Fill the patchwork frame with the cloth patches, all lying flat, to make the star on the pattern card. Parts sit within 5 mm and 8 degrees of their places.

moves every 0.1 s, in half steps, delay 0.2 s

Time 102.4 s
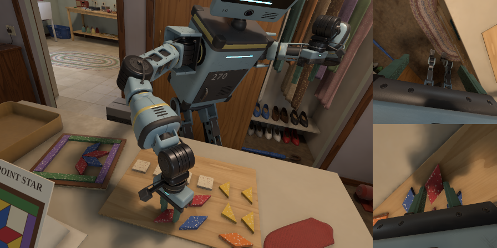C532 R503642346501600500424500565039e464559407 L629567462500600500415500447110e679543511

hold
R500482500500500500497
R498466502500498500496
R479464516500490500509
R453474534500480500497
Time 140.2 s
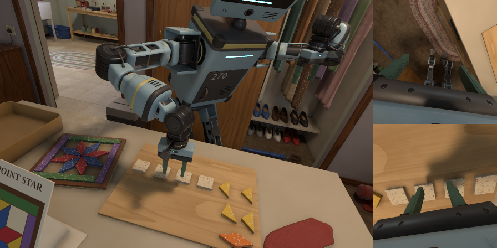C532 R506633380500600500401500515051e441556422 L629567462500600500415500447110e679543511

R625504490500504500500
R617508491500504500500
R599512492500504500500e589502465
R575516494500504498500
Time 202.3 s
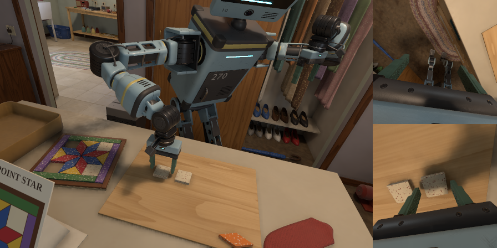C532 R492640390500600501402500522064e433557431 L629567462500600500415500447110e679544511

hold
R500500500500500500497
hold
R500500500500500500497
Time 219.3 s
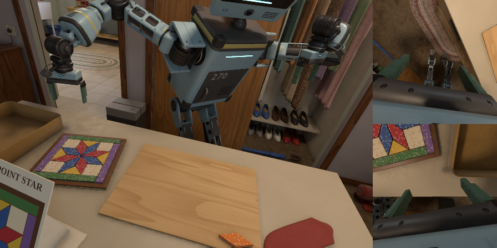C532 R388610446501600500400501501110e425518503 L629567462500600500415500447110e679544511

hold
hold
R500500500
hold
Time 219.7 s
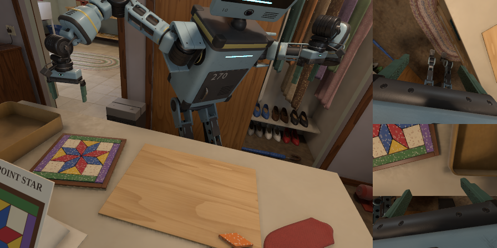C532 R388609447502600500400502501110e426515501 L629567462500600500415500447110e679543511

hold
hold
hold
hold
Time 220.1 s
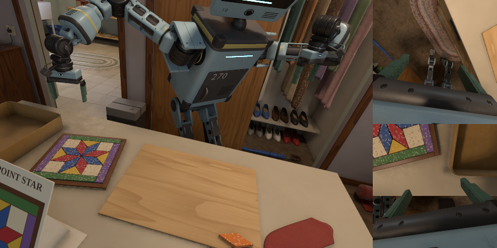C532 R388609447502600500400502501110e426515501 L629567462500600500415500447110e679543511

done
